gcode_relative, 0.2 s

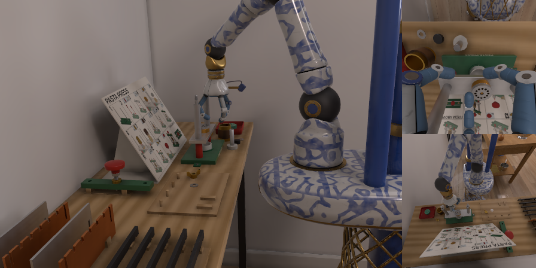R 381 -239 920, 1 0 -100, 53 85 0, 53, tips 0 -34 135, 30 17 135, -30 17 135. Base. Camera 207 1108 1273, 17 -94 -29, -99 -16 -5

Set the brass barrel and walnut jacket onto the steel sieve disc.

G91 G1 X-36.3 Y-28.0 Z-2.9 A0.0 B0.0 C0.0 S53.0
M100 (thumb) 0.0 0.0 1.3
M100 (middle) -0.1 0.1 1.3
